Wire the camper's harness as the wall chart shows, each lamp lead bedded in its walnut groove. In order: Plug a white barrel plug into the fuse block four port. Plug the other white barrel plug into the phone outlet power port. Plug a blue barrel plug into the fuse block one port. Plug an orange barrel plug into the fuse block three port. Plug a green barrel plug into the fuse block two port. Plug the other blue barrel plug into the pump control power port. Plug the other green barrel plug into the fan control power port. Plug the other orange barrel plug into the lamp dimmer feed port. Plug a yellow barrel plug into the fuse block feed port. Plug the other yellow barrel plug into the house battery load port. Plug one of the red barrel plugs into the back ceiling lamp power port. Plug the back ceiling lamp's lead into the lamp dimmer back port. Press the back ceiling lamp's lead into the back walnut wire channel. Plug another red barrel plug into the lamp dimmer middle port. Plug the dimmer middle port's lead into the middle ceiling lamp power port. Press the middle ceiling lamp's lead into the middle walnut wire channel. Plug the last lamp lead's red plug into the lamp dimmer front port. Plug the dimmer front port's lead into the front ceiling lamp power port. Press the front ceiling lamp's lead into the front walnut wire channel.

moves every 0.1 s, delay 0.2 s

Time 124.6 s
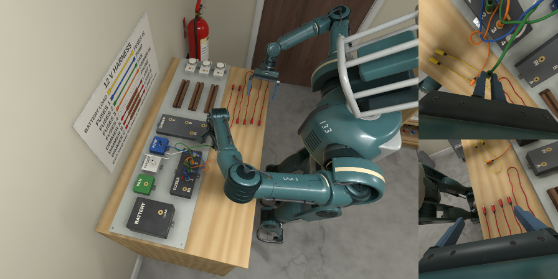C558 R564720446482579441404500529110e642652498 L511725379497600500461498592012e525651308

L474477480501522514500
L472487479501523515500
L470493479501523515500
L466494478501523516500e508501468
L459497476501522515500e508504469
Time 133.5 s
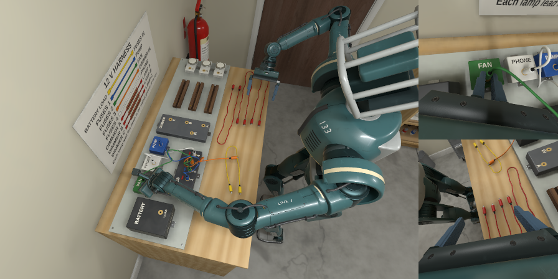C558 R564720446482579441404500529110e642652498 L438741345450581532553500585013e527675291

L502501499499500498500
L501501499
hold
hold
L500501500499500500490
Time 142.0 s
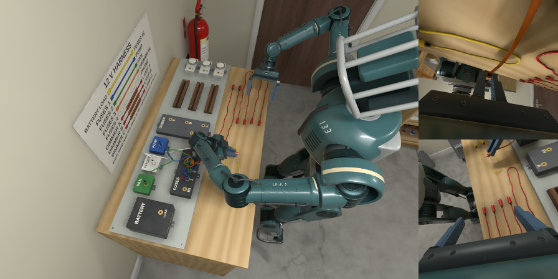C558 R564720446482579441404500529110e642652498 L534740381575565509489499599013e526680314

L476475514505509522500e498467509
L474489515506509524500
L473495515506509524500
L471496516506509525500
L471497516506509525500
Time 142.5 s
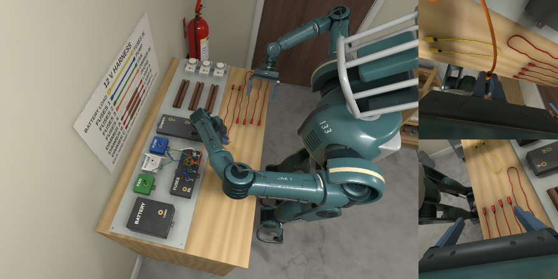C558 R564720446482579441404500529110e642652498 L523726387548587506505490599013e524662315

L471497517506509525500e503480506
L471495517506509525500e503482505
L472494517506509526500e503484503
L472494517506509525500
L471494517506509525500
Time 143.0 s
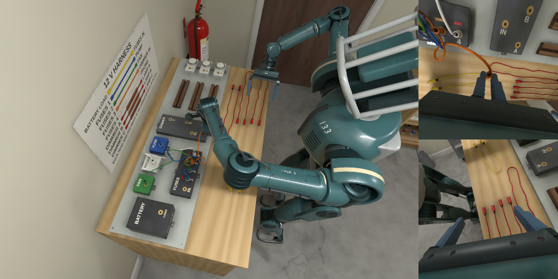C558 R564720446482579441404500529110e642652497 L507723396504599512528487595013e526653319

L470494517506509526500
L471496517506508525500
L473506518505508523500
L475518517505507519500
L482528512503504512500e499517514
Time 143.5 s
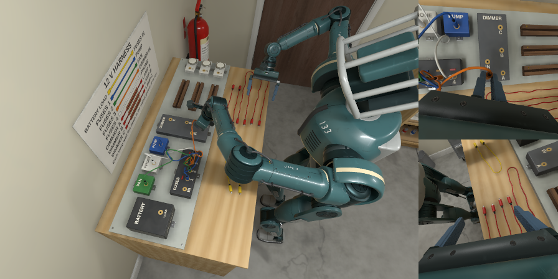C558 R564720446482579441404500529110e642652497 L491721405463589525548495588013e527648321

L490532506e500517512
L494529502500500501500
L496521501
L498510501
hold
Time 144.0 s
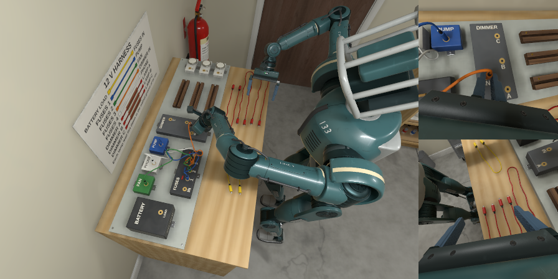C558 R564720446482579441404500529110e642652498 L484735410451582530553500585013e527656327

hold
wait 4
L500505499
L501510499
L501510499
L501507500
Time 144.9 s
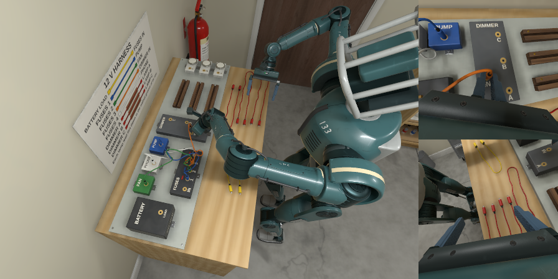C558 R564720446482579441404500529110e642652498 L484738410452582530553500585013e527659328

L500505500
L500505500
L499504501
L498505501
L499506500499500499500
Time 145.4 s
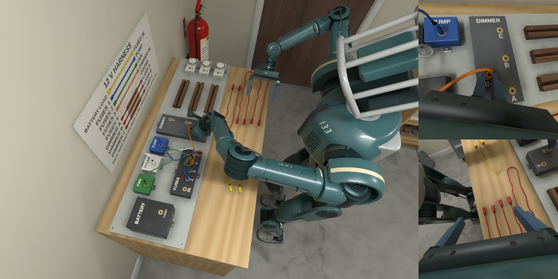C558 R564720446482579441404500529110e642652498 L484741410451582530553500585013e526661329

L500507499499500498500
L501510499499500497500
L501512499498500497500
L501514499
L501516499
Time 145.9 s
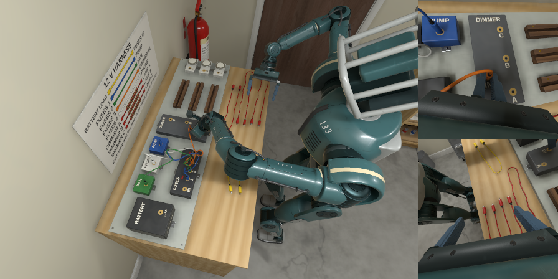C558 R564720446482579441404500529110e642652498 L483742410452582530553500585013e527662329

hold
hold
Re500501500 L501506499498500497500e501499503
L501500499
L501499499
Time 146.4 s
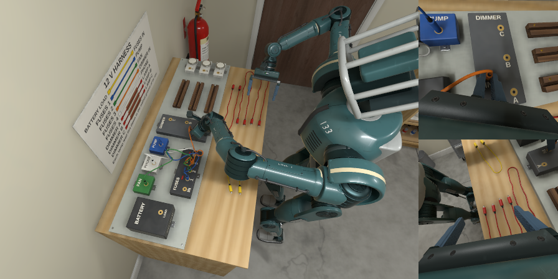C558 R564720446482579441404500529110e642652498 L484743410452583530553500585013e527663330

hold
hold
L500499500500500500500
hold
hold
hold
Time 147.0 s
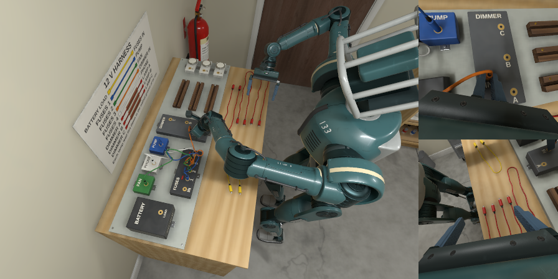C558 R564720446482579441404500529110e642652498 L484743410454584529553500585013e527662330

L501500499500500500513
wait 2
L499499500
L500499500
L501499500
R499500496500499500460 L503494498
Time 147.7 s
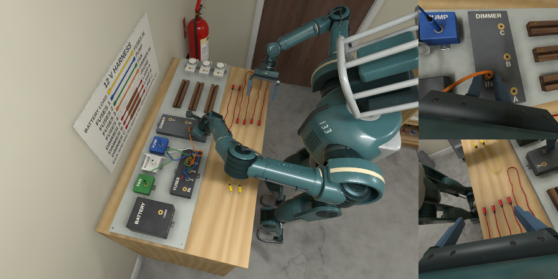C558 R564720446482579441404500529110e642652498 L484743410454584529553500585026e527662330

R496501487500498500460 L507484495
R492502476500497500460 L511471493
R489503464500495500460 L513456492e501466485
R486503456500493500460 L514447489500498498500
R485503454500493501460 L515449482502494494500
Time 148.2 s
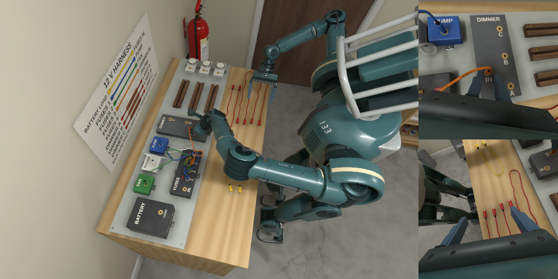C558 R562720441484579441403500526090e639659499 L487736408454584529553500585026e526657326

R484503453500493501460 L516459473504488490500
R484504453500493500461 L518479463506482486500e502484463
R485503456500494500500 L521496458507479483500e502493459
R489502466500496500500 L521504456508478482500e503499457
R493501477500497500500 L521506456508477482500
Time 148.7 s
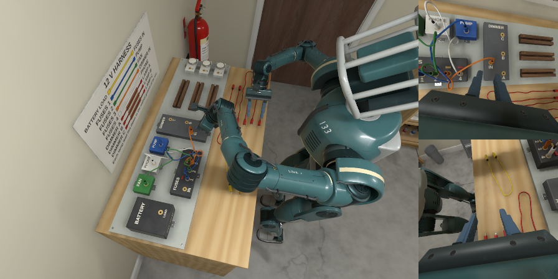C558 R554722415492579439401500513045e617694494 L495713396460588527537489592026e528641311

R497500490500498501500 L521506457508477482500
L521507457508477482500
R500500500 L521506457507477482500
L521505457507478482500
L521505458508478482500e522510453
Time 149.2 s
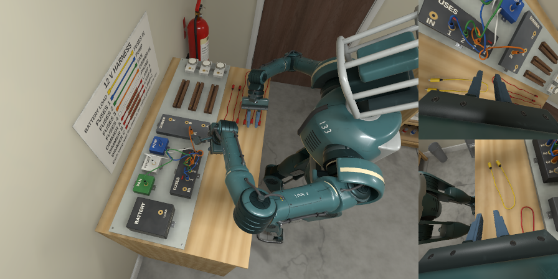C558 R551723405495579439400500508024e606701488 L507716373478593529490469594026e531643286

L521506458508477482500
L520505458508477482500
L520504458508478482500
L519504459507479483500
L520504459507478483500
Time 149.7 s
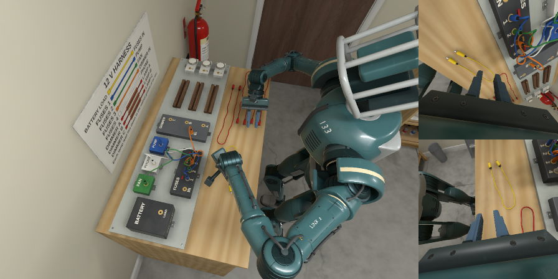C558 R551723405495579438400500508024e606701488 L518718350496593538442467574026e545650260

L520504459508478482500
L519504459508478482500
L518504459507478483500
L517503463507480484500
L514502471506485488500
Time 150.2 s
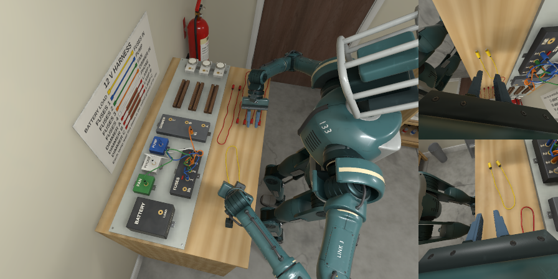C558 R551723404495579438400500508024e606701488 L529720327506585552409483538026e571661240

L509502480504490492500
L503501491501495496500
hold
hold
L500500500
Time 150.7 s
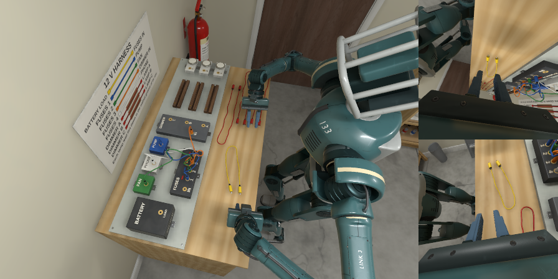C558 R551723405495579438400500508024e606701488 L535721314507579561401499513026e590667234

hold
B500504500
B500509500
B500515500
B500520500
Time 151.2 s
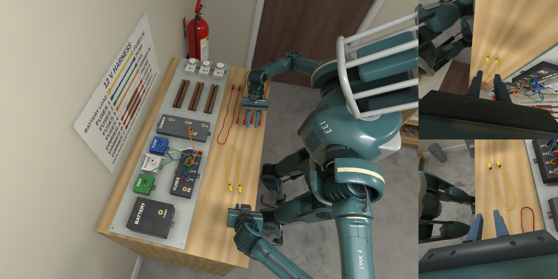C558 R550723404495579438400500508024e606701488 L535721313508579561401500513026e590667233

B500525500
B500529500
B500532501
B500533501
B499535500
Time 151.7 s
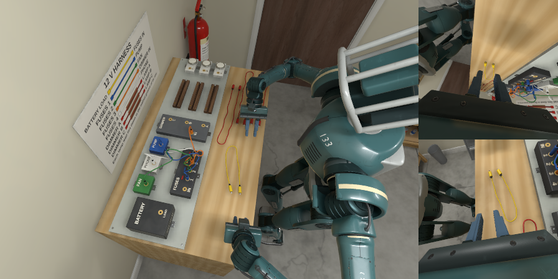C558 R547723389495579438400500508024e603701473 L532721298507579561401500513026e587667218

B499536500
B500536500
B500534500
B500533500
B500531501
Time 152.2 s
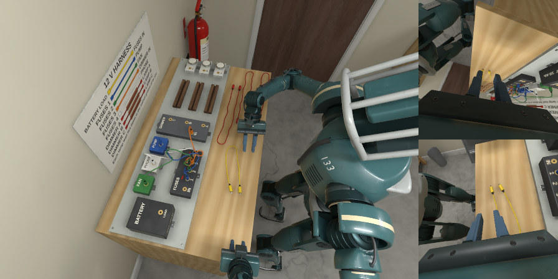C558 R544723372495579439400500508024e600701457 L529721281507579561401500513026e584667203

B500527501
B500523500
B500518500
B500513500
B500508500
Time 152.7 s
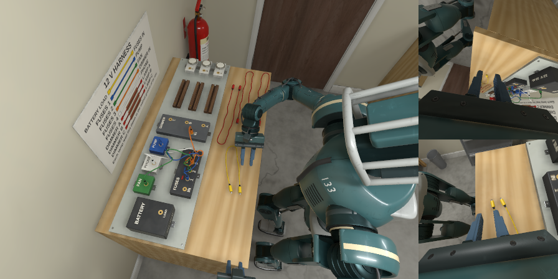C558 R541723357495579439400500508024e596701442 L526721266507579561401500512026e581667187

hold
hold
R500503501
R499520500
R499539499
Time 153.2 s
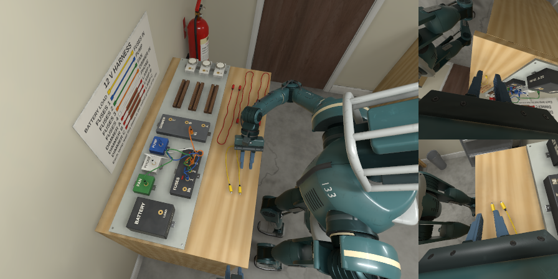C558 R540723354495579438400499508024e595701438 L525721263507579561401500512026e580667184

R499548500
R498545501500501500500
R499528500
R500510500
hold
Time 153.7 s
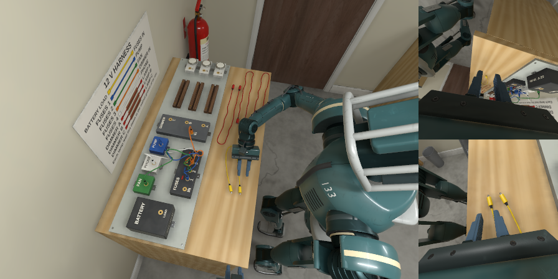C558 R540744354495579439400500508024e600706436 L525721263507579561401500512026e580667184

hold
hold
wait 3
R498500493495499500500
R496502486489497500500
R495503479483496501500
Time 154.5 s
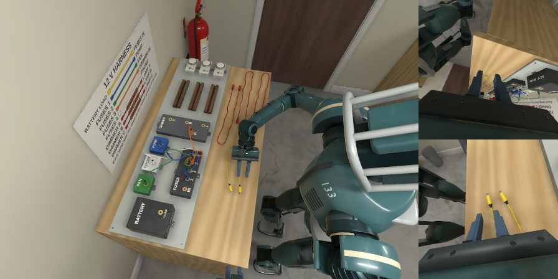C558 R539744354495578438400500508024e601707435 L525721263507579561401500512026e580667184

R494505475480495501500
R495509480485496501500
R497512487492498501500
R500511494
R500507498
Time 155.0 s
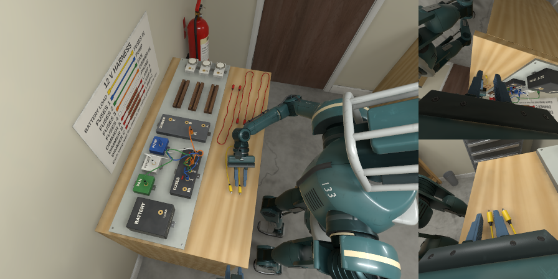C558 R537748344499558419400500501024e601715429 L525721263507579561401500512026e580667184

R500504499
hold
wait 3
R500501501
R500502501
R500503500
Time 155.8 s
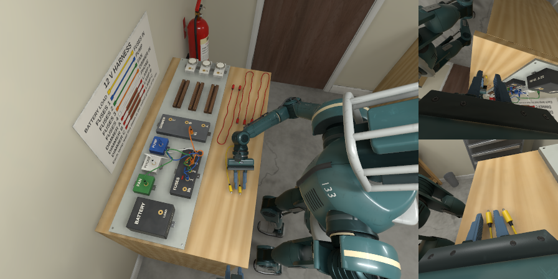C558 R537751342499557418400500500024e601717427 L525721263507579561401500512026e580667184

R500503499
R500503500
R500503500
R500503500
R500503500
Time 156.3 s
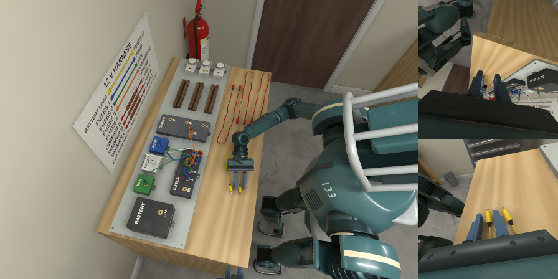C558 R537752342499558418400500500024e601717427 L525721263507579561401500512026e580667184

R500503500
R500503500
R500503500
R500504500
R500500500
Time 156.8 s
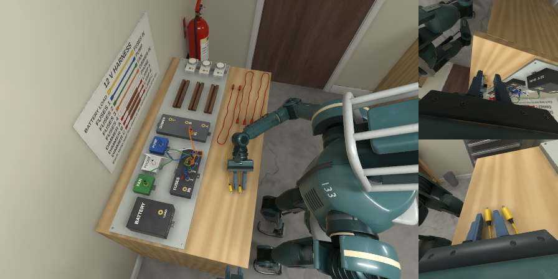C558 R537754342499557418400500500024e601718427 L525721263507579561401500512026e580667184

hold
hold
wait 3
R500500498
R500500497500500499476
hold
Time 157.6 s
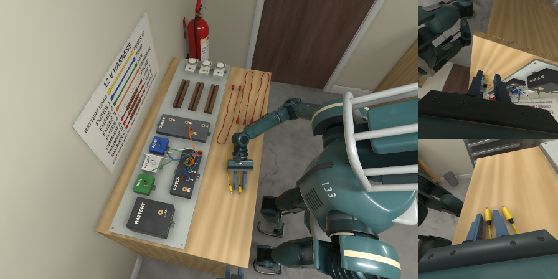C558 R537754342499558418400500500024e601718427 L525721263507579561401500512026e580667184

R500500499
hold
R500498500
R500487500
R500474500
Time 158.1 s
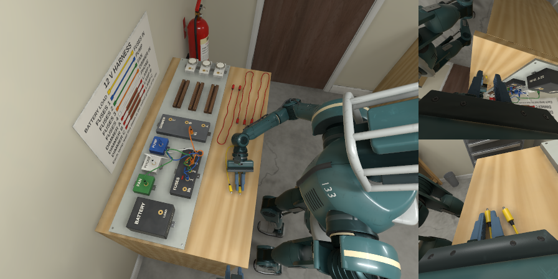C558 R537754342500558418400501500012e601718426 L525721263507579561401500512026e580667184

R499459500501499501500
R497449500502498502500
R489453500508494506500
R481462499515489510500
R476477498519487512500
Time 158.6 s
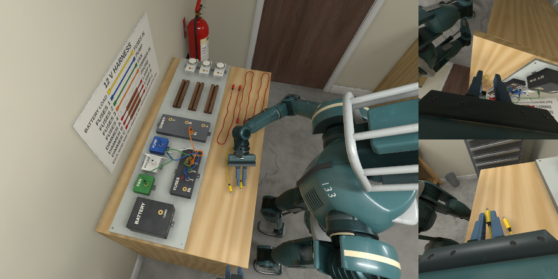C558 R536737342500559419400499499012e597713430 L525721263507579561401500512026e580667184

R474490498520487513500
R473495498520486514500
R472496499520486514500
R472497499520487514500
R472496499521486514500
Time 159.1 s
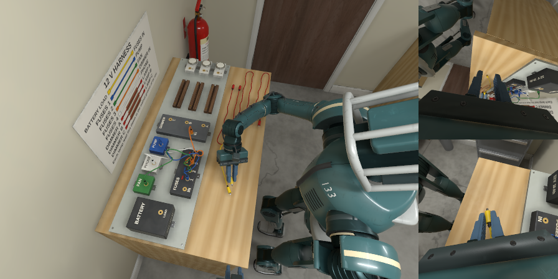C558 R524725340500582443406481473012e572705423 L525721263507579561401500512026e580667184

R472495499520486514500
R471495499520487514500
R471495499520487514500
R471494499520486514500
R471494498520486514500
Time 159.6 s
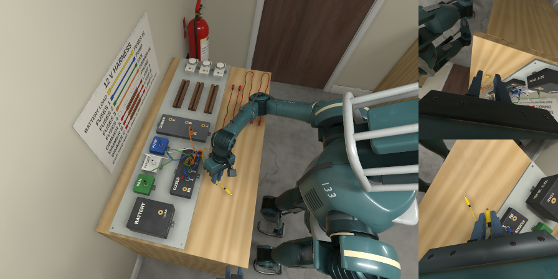C558 R508722340487596477423476441012e555693412 L525721263507579561401500512026e580667184

R470493498520486514500
R470493498520486514500
R470496498519487514500e488482482
R470505498518488513500e491487484
R472516499516489511500e494496485
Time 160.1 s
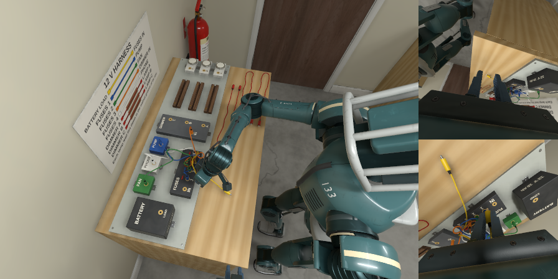C558 R492719339464593508447487416012e545682400 L525721263507579561401500512026e580667184

R480527500510493507500e498506490
R489533502
R494530502
R496521502
R499511500
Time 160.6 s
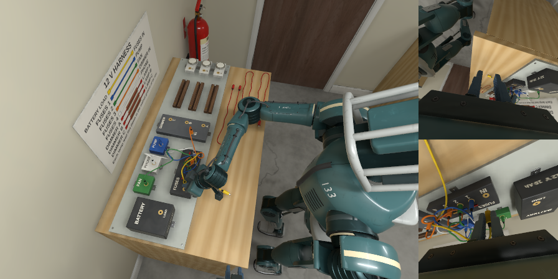C558 R479729339447582522462500407012e543682394 L525721263507579561401500512026e580667184

R500504500
hold
hold
hold
hold
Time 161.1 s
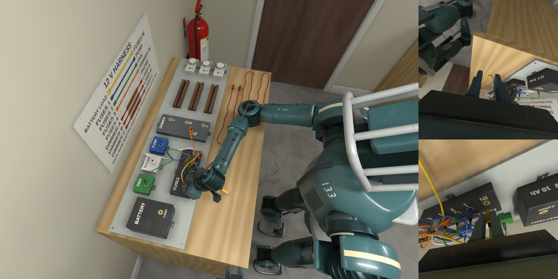C558 R478734339447582521462500407012e543685393 L525721263507579561401500512026e580667184

hold
hold
R500501500
R499503500
R498504501
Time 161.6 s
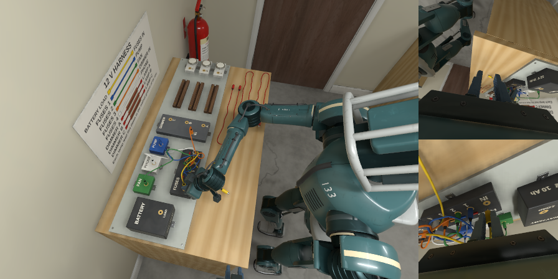C558 R478734339447582521462500407012e543685393 L525721263507579561401500512026e580667184

R498504501
R499505501
R499505500
R500505500
R500504500
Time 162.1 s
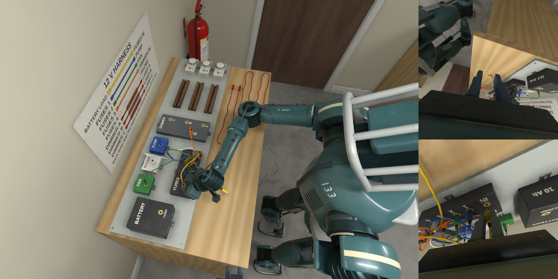C558 R478736340447582521462500407012e543686393 L525721263507579561401500512026e580667184

R500505500
R500505500
R500500500
hold
hold
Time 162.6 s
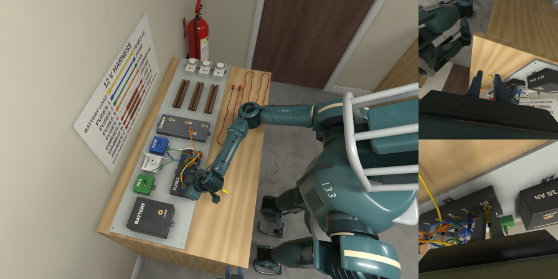C558 R477739340447582522462500407012e544687393 L525721263507579561401500512026e580667184

hold
hold
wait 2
R502499499
R503498499501499501500
R502500500
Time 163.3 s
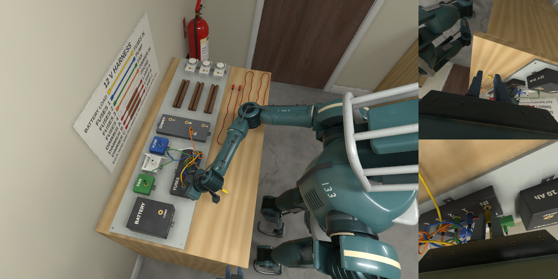C558 R477739340447582521462500407012e544687393 L525721263507579561401500512026e580667184

R501503500500500500500
R499504501
R498504501
R499506501500500499500
R500507501500500498500
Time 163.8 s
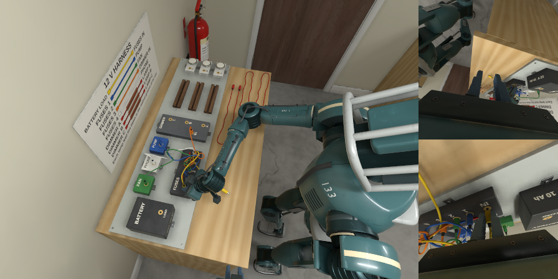C558 R478739339446582521463500407012e544687393 L525721263507579561401500512026e580667184

R500509501499500497500
R500511501499500497500
R501512501499500497500
R501514501
hold
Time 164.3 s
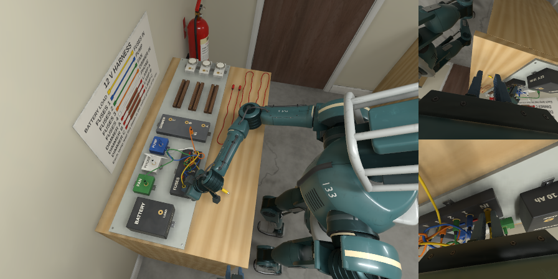C558 R478740339448583520463500407012e544688393 L526721263507579561401499512026e580667184

hold
R501505500
R501500500
R501499500
hold
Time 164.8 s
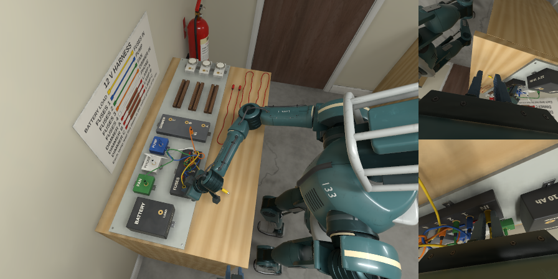C558 R478741339449583520463500407012e544688393 L525721263507579561401500512026e580667184

hold
hold
hold
R501499500500500499514
hold
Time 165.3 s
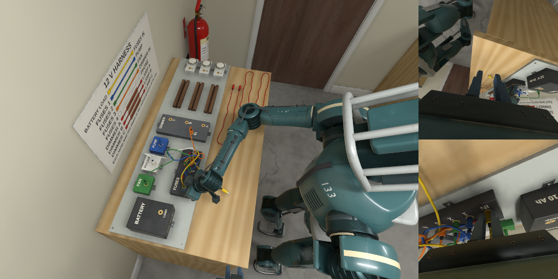C558 R478741339449584520463500407012e544688393 L525721263507579561401500512026e580667184

hold
hold
R500499499
hold
R503493499
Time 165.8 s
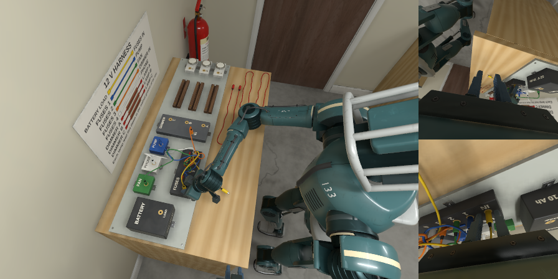C558 R478741339450584520463500407026e544688393 L525721263507579561401500512026e580667184

R508483497
R512470495e497486504
R514458495e495479504
R514451496499501498497e495477503
R513453499498501494500e496478502
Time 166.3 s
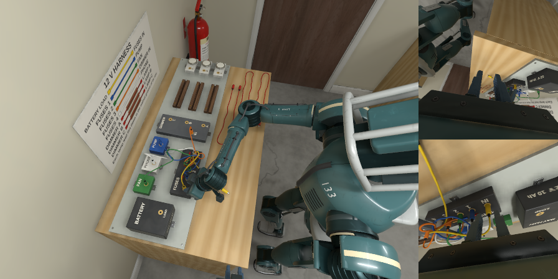C558 R482731337450584520463500407026e543685394 L525721263507579561401500512026e580667184

R513467502495501488500
R516488504492501481500
R518507506490501477500
R518515507489502476500
R518518507489502476500
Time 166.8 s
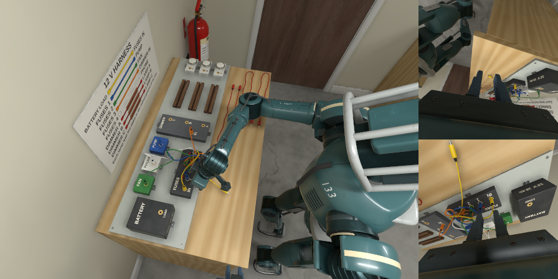C558 R490715338470595512462499408023e542677396 L525721263507579561401500512026e580667184

R518518506489502476500e504511504
R519519507489502476500e503506505
R519521508489501476500e504508505
R519528509490501476500
R520536509490502477500
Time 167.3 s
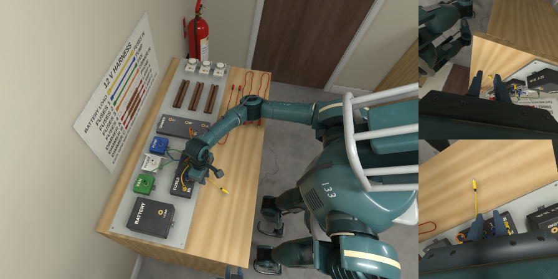C558 R500725342515599491458498409023e544682399 L525721263507579561401500512026e580667184

R518537507492502481500
R513531506494501487500
R508520504496500493500
R504509502
hold
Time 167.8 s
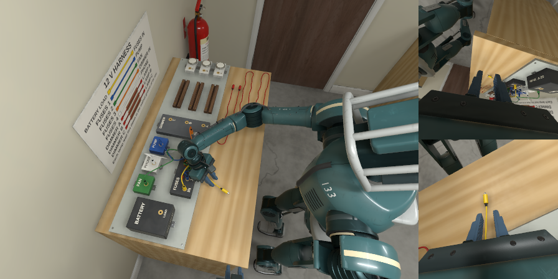C558 R509742346547585476455500410023e548693398 L525721263507579561401500512026e580667184

hold
hold
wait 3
R505502498498501496500
R512504494495503491500
R519507490492505486500
